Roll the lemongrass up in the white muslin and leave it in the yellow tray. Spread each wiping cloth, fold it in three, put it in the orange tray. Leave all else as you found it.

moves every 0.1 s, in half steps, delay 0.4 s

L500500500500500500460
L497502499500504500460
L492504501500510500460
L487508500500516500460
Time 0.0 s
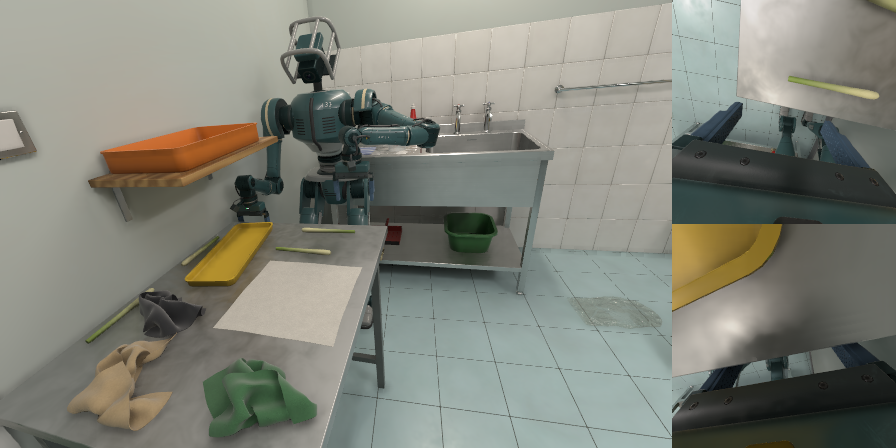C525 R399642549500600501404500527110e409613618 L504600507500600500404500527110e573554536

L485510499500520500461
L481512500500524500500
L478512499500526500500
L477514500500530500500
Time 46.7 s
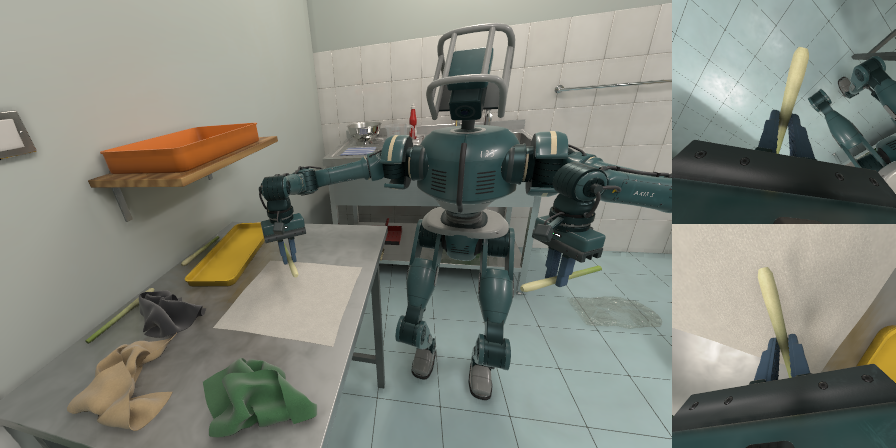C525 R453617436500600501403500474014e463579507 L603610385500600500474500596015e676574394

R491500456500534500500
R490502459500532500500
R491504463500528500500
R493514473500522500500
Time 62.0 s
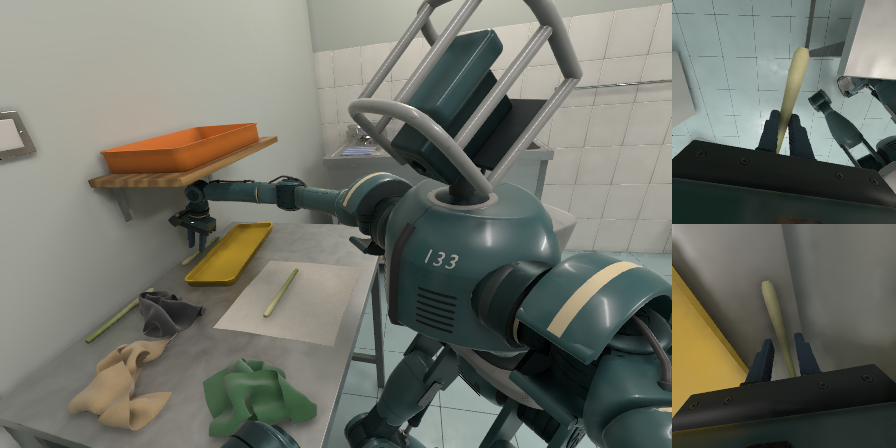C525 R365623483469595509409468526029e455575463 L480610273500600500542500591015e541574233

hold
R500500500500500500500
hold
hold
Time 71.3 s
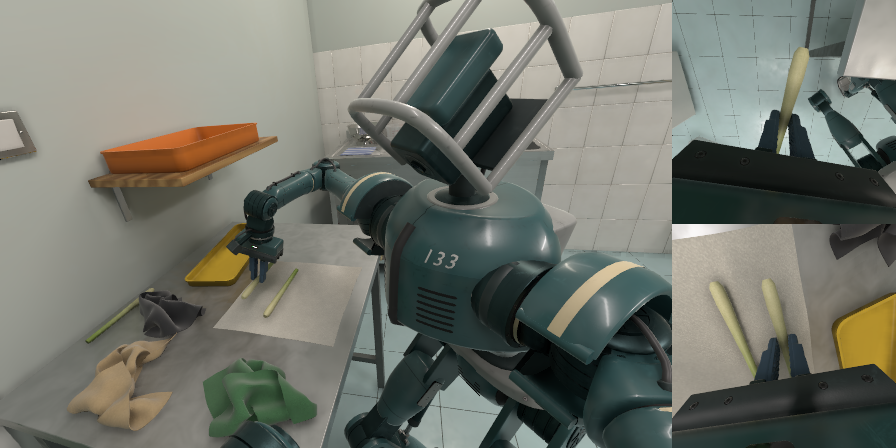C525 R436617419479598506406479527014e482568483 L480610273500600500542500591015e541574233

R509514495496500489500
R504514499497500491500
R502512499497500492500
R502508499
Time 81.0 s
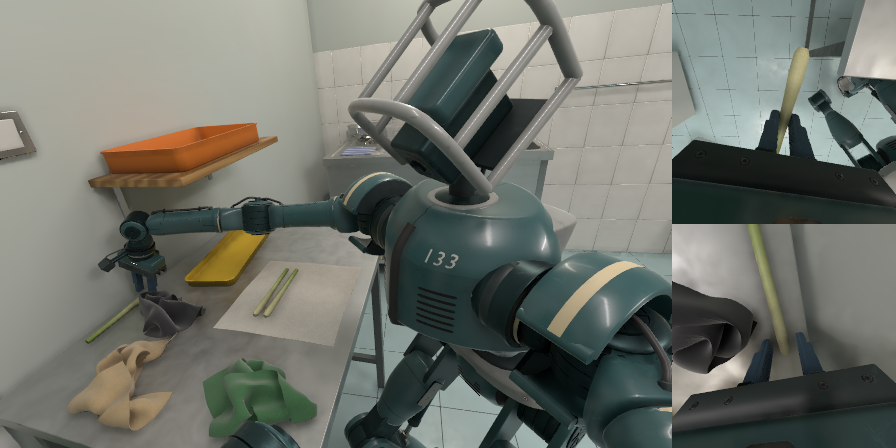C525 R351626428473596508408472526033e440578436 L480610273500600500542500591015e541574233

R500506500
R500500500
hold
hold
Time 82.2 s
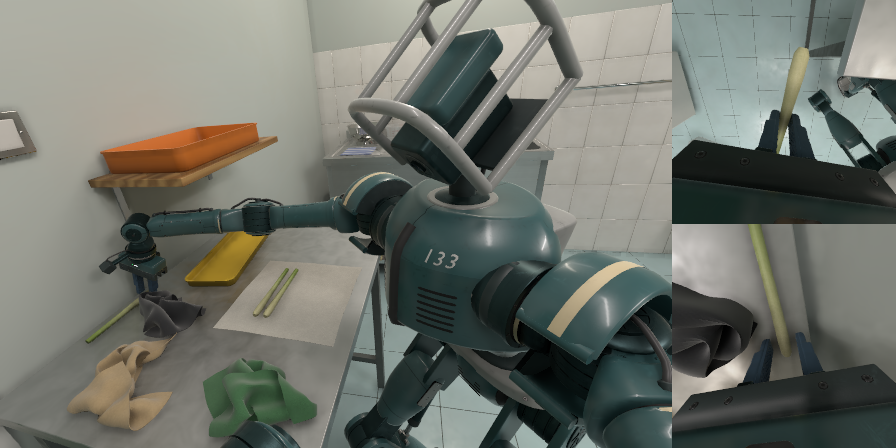C525 R351627428473596507408472526031e440579436 L480610273500600500542500591015e541574233

R500500500500500500493
hold
R500500500500500500494
hold
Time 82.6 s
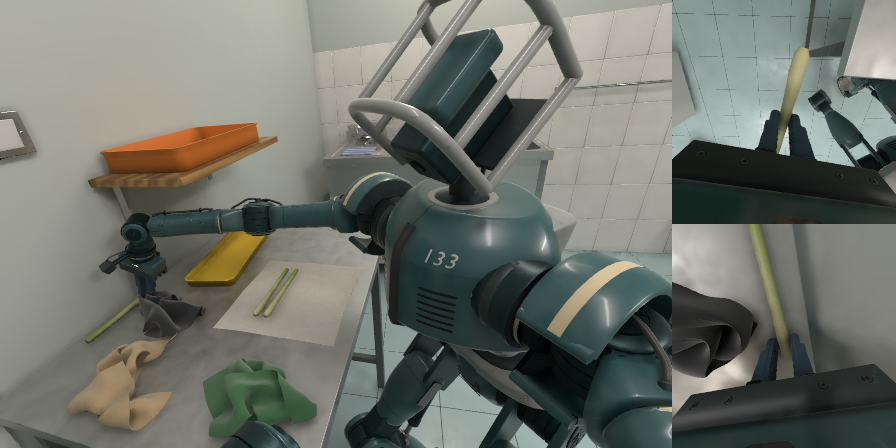C525 R351627428473596507408472526019e440579436 L480610273500600500542500591015e541574233

R500500500500500500494
hold
hold
R500502500
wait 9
R500490500501500504500
R500476500503500508500
R500466500505500513500
R502464499506500517500
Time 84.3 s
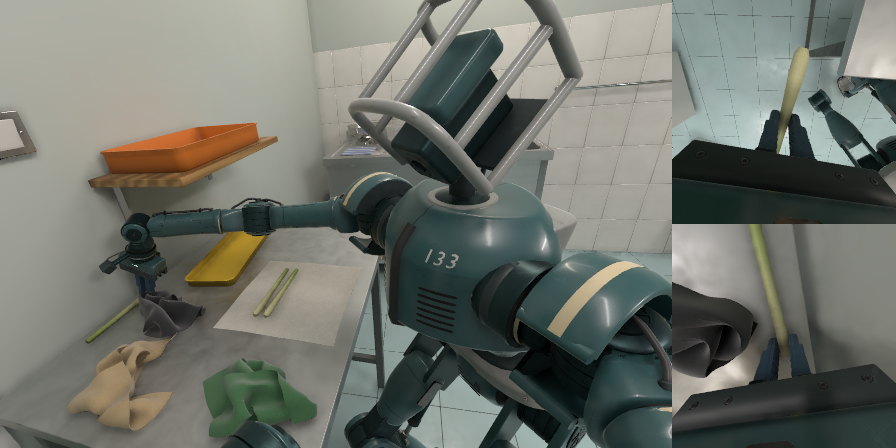C525 R351627428473596508408472526015e440579436 L480610273500600500542500591015e541574233

R502468499505500520500
R502472499505500520500
R502476499505500520500
R502476499506500519500
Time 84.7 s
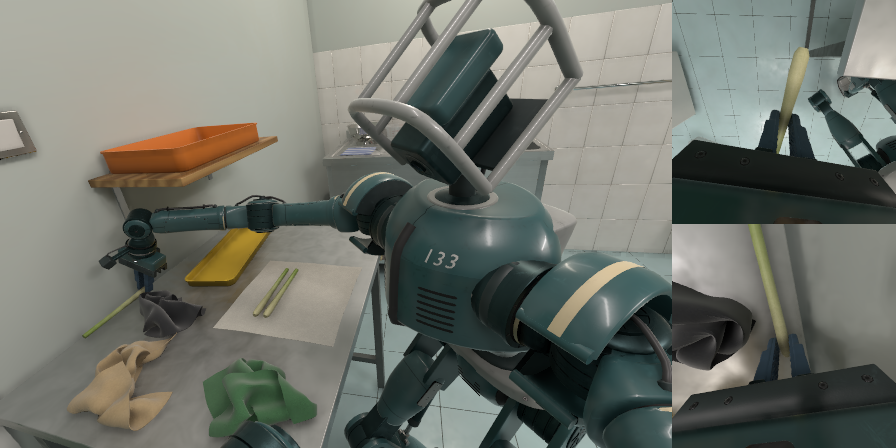C525 R351621428464593511411463525015e442579443 L480610273500600500542500591015e541574233

R502476499506500519500
R502476499505500520500
R503482501503500516500
R500486500503500509500
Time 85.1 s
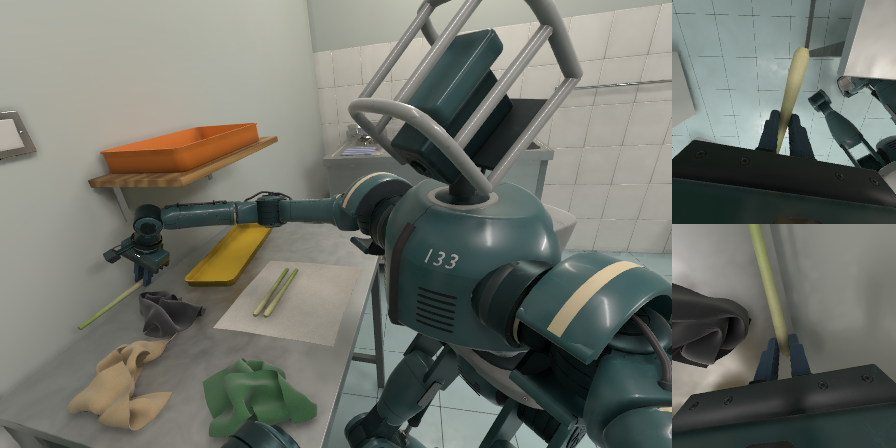C525 R351616428451586514417449523015e446580450 L480610273500600500542500591015e541574233

R499492498502500506500
hold
hold
hold
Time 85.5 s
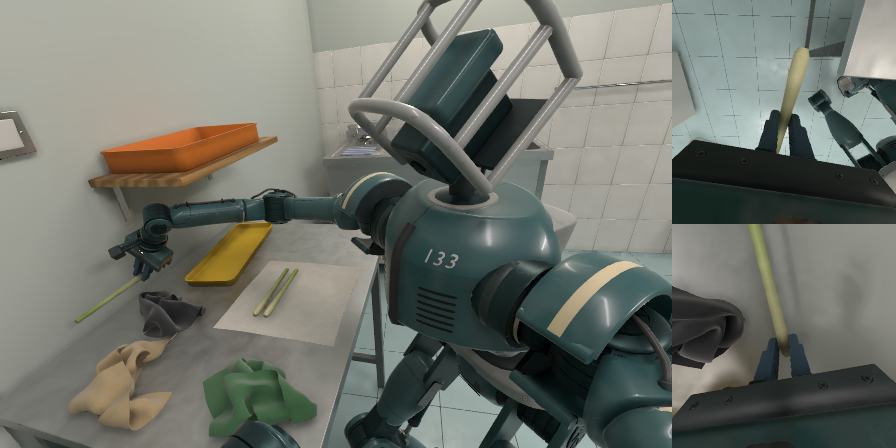C525 R352612428442580516423439522015e449580455 L480610273500600500542500591015e541574233

R506496500501500504500
R515492499503500509500
R518490498505500513500
R522490497505500515500
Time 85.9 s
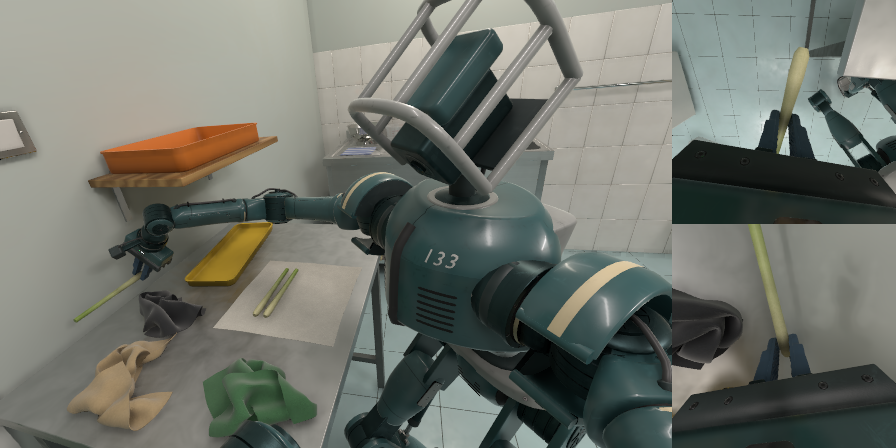C525 R352611427441579517424438521015e449580455 L480610273500600500542500591015e541574233

R528490495505500513500
R537492496502500512500
R549494494
R561496494501500502500
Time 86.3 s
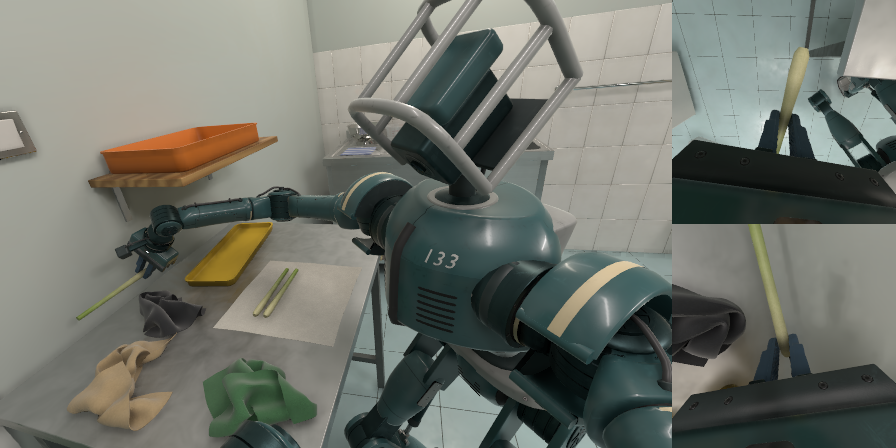C525 R355609427434572519430431519015e453580460 L480610273500600500542500591015e541574233

R570500493501500497500
R574502494499500496500
R578502492498500494500
R578500492498500494500
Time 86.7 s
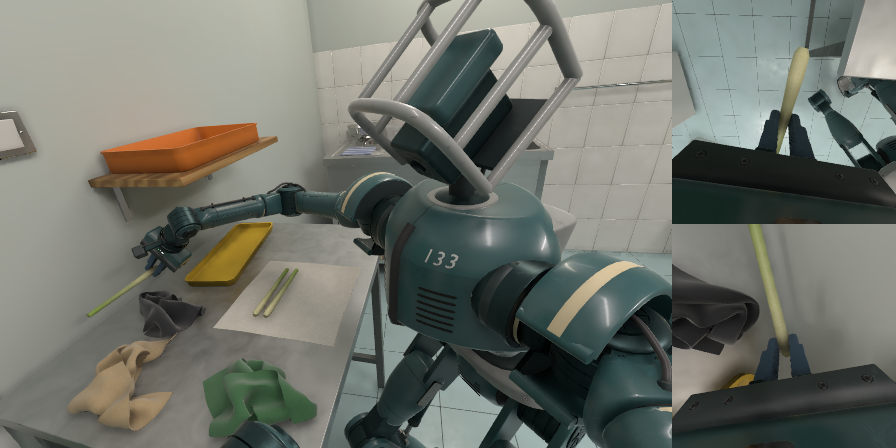C525 R365608426429568519434427519015e459579467 L480610273500600500542500591015e541574233

R578500492500500494500
R578502492500500494500
R578502492498502494500
R578502494497502492500
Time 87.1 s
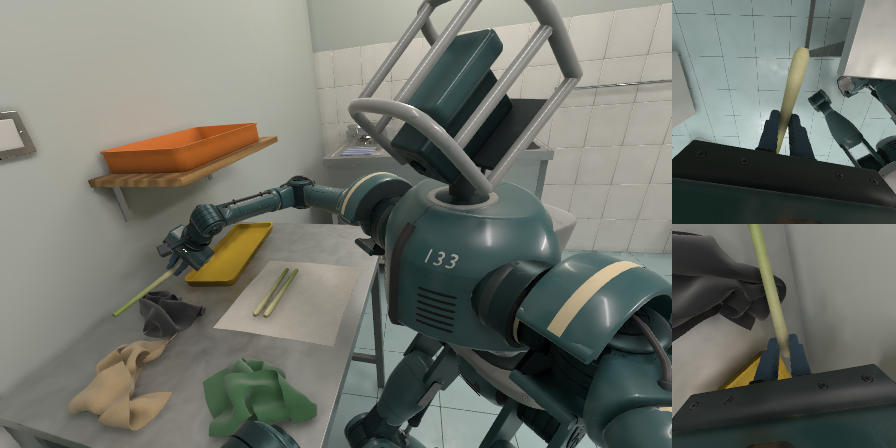C525 R382608425431570519433429519015e466576473 L480610273500600500542500591015e541574233

R576502495497500492500
R577502497497500491500
R577506508497500484500
R573510517495500479500
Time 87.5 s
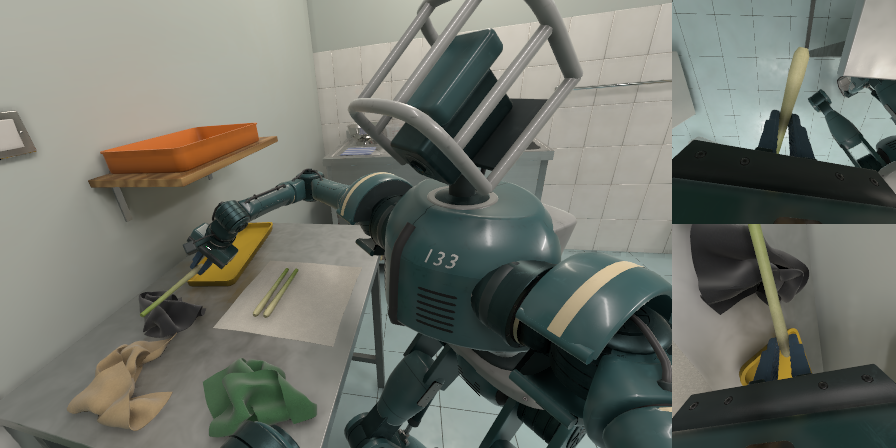C525 R398608424434573519430431520015e473572478 L480610273500600500542500591015e541574233

R571512522491500474500
R570512527490500472500e560482522
R569510527492500471500
R570510527492500471500
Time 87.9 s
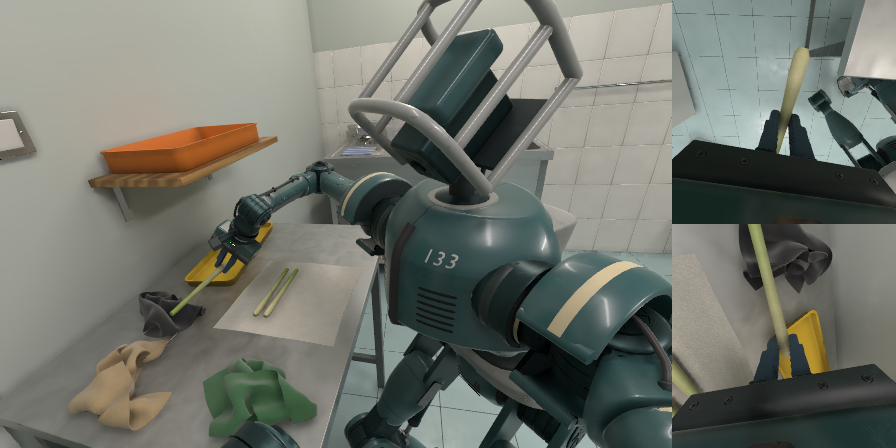C525 R415609425442580517423439522015e482568483 L480610273500600500542500591015e541574233

R570512527492500471500
R571512529490500472500
R569510527490500472500
R563508523492500475500
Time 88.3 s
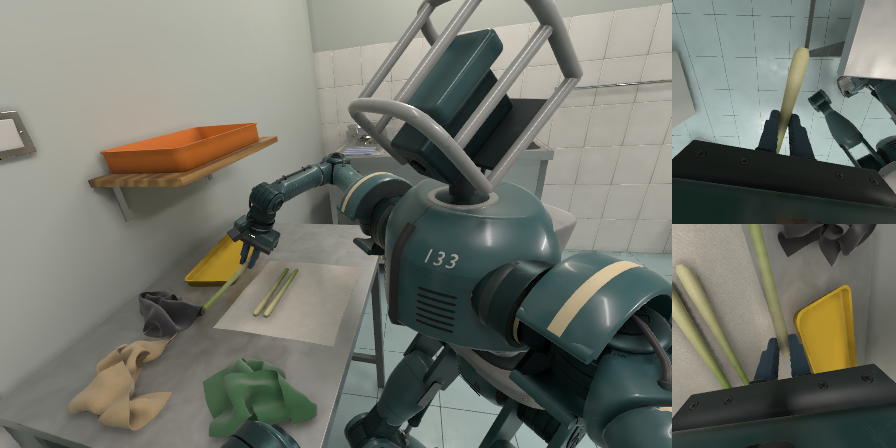C525 R430611431460591512413458525015e495564487 L480610273500600500542500591015e541574233

R551512519494500477500
R541516514495500479500
R526522508494500483500e511502501
R516524503495500485500
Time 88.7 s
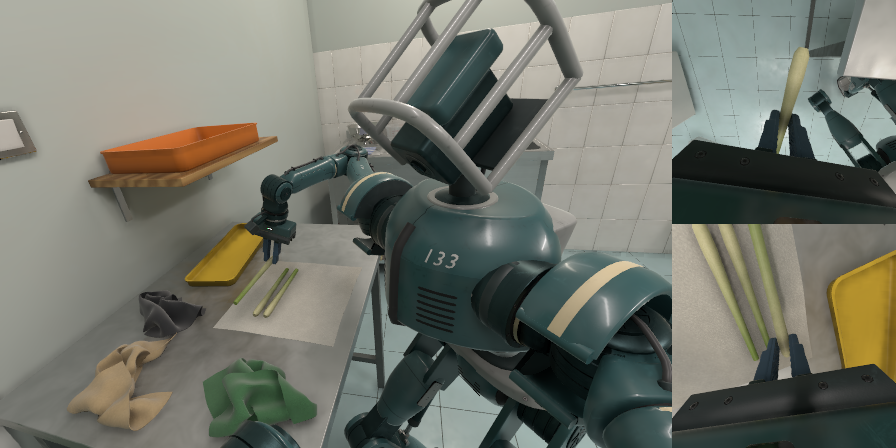C525 R444613437479598506406478527015e508560489 L480610273500600500542500591015e541574233

R509522501496500489500
R506520500499500490500
R504512499
hold
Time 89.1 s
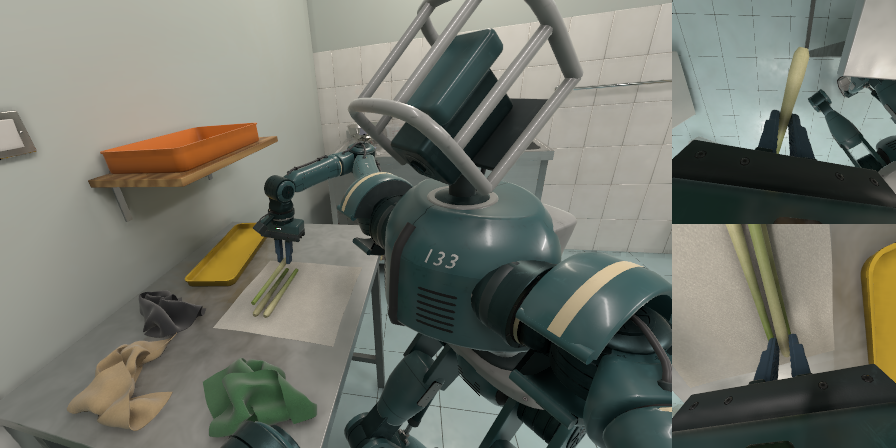C525 R451617439492600502404492527015e511559489 L480610273500600500542500591015e541574233

hold
hold
R498508501499500498500
R498516501
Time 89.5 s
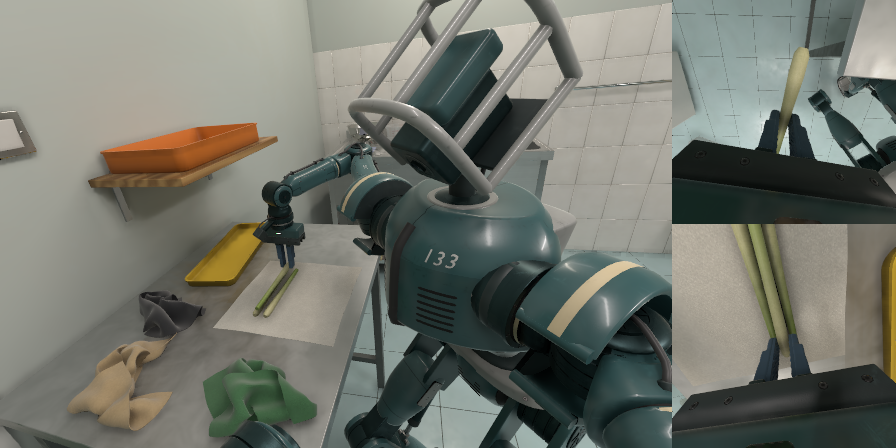C525 R452620439497600501404497527015e509559489 L480610273500600500542500591015e541574233

R499520498497498499500
R499518498497498499500
R500510500
hold
R500500500
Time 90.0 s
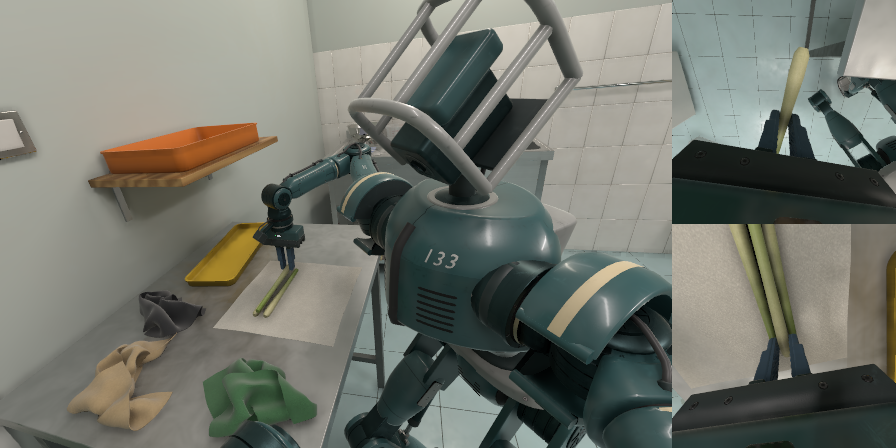C525 R451623439498600501404498527015e509559488 L480610273500600500542500591015e541574233

hold
hold
R500500500500500500511
hold
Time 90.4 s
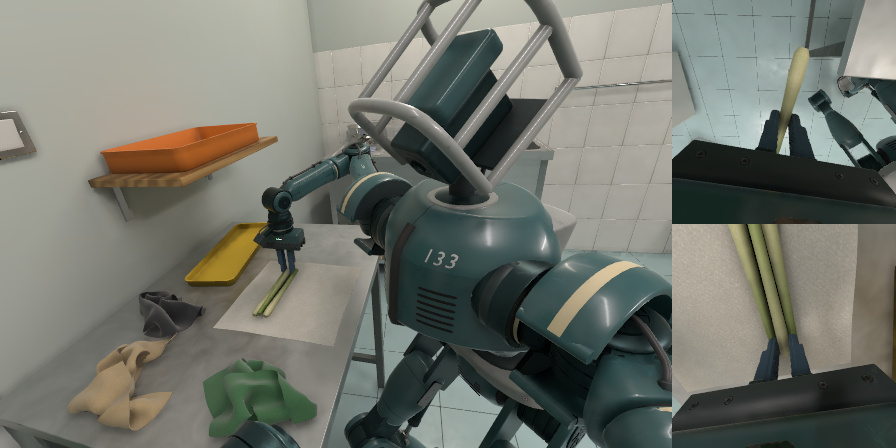C525 R451624439498600500404498527015e508559488 L480610273500600500542500591015e541574233

hold
hold
hold
hold
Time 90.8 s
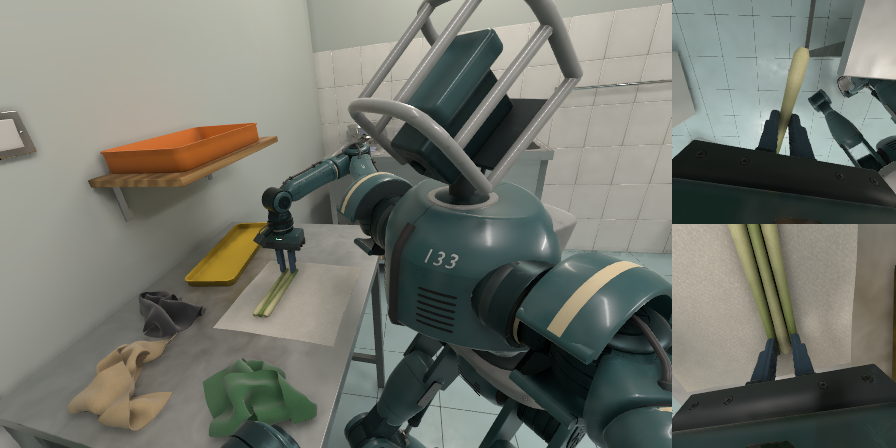C525 R451624439498600500404498527026e508559488 L480610273500600500542500591015e541574233

R500486500
R499470498501500502500
R497458497501500504500
R493456492502500506500
R481464477502496506500
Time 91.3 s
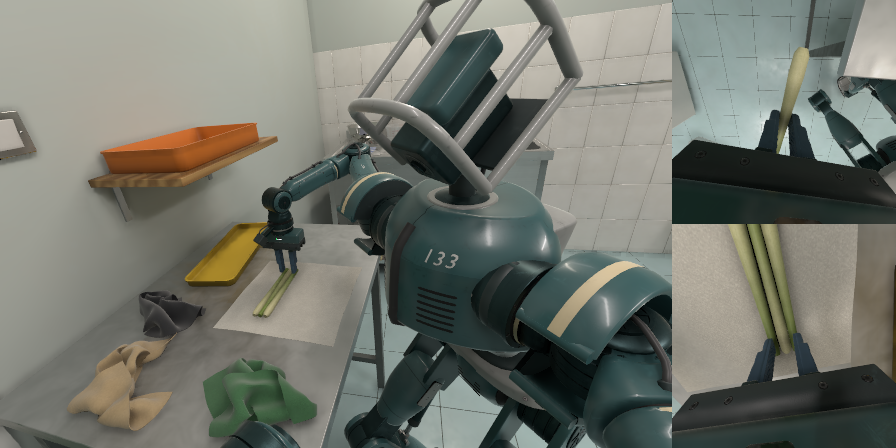C525 R451624439499600500404499527026e508559488 L480610273500600500542500591015e541574233

R471476459501490504500
R462486450499486503500
R458490445499484503500
R457492443499484504500
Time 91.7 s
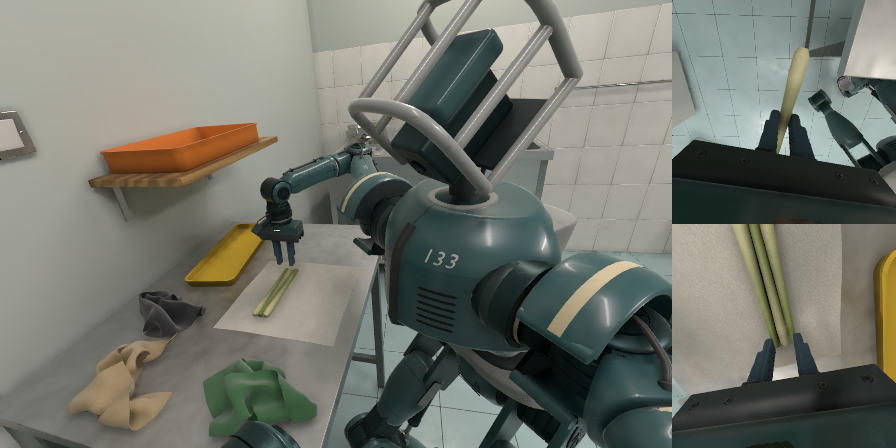C525 R450615437495600501404495526026e507560488 L480610273500600500542500591015e541574233

R457492441499484504500
R457492441499486504500
R457492441499486504500
R457492441499484504500
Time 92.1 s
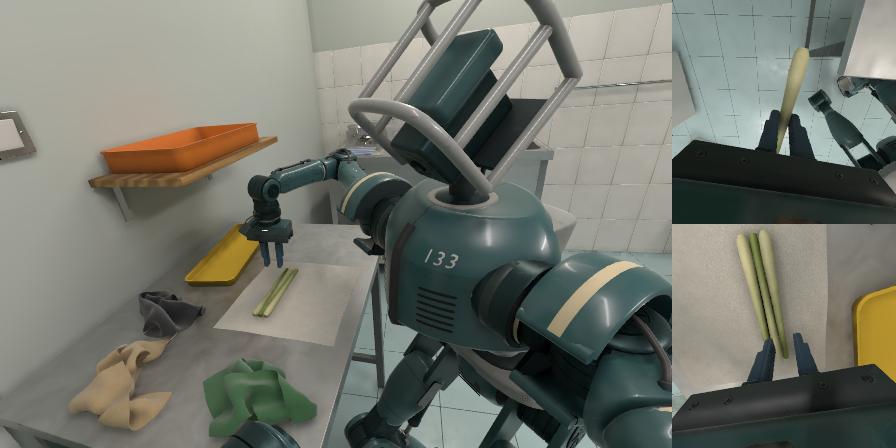C525 R442612426493600500402493516026e489565485 L480610273500600500542500591015e541574233

R457492443499484504500
R462494450499486504500
R467494454499488504500e452510464
R475494464499492503500
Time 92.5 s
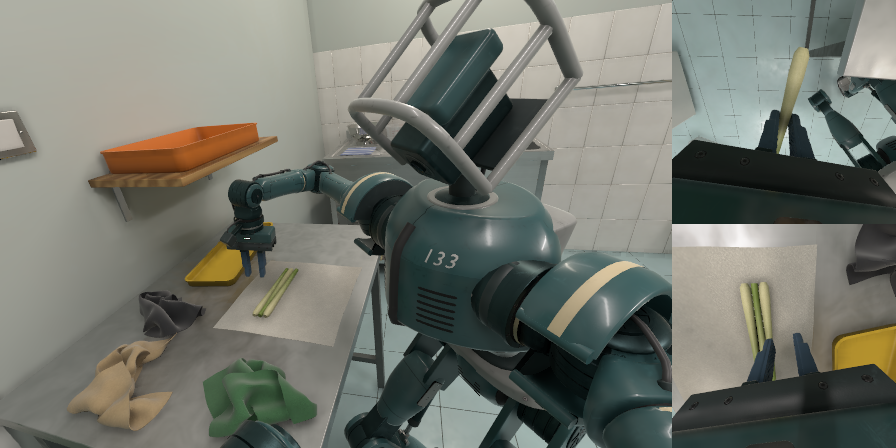C525 R433611413490599499401490505026e472572478 L480610273500600500542500591015e541574233

R480496473499494503500
R489500487
R496500495
hold
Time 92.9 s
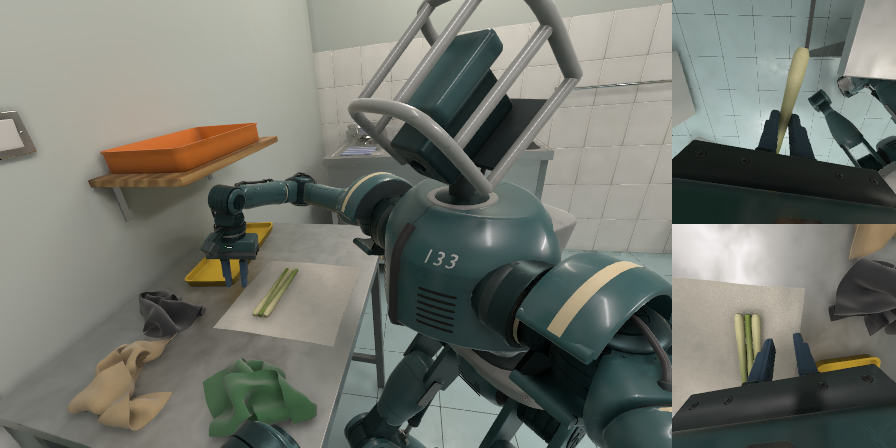C525 R425609403487599497401487495026e462575470 L480610273500600500542500591015e541574233

hold
B499499497
B498498489
B495496477
B492493464
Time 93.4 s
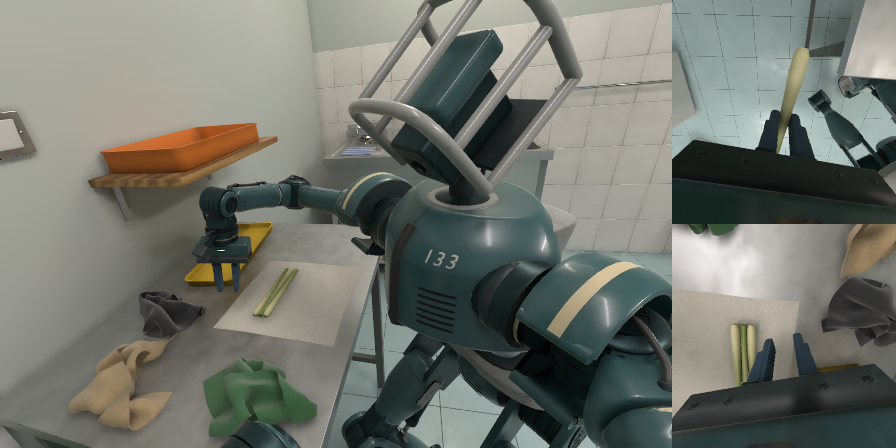C525 R423609400487599497401487494026e460575468 L480610273500600500542500591015e541574233

B490491452
B488489443
B486488435
B484487428
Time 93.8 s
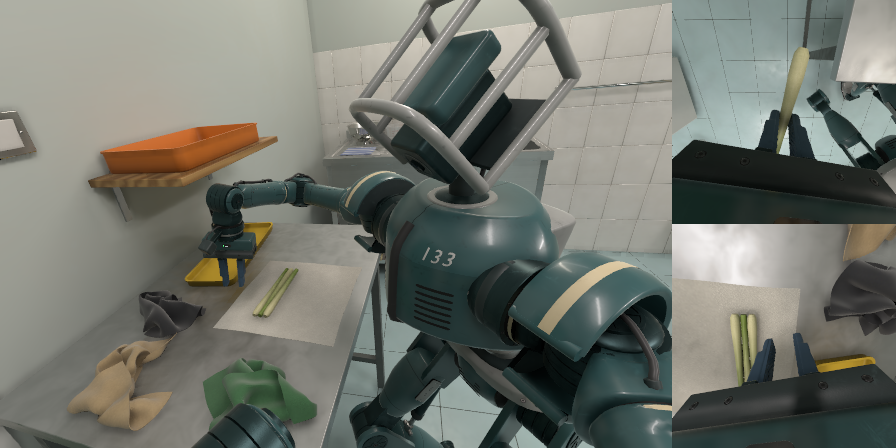C525 R427609410487599498401487500026e468575476 L475610279500600500547500588015e534574237

B483486425
B483486422
B483486423
B483487424
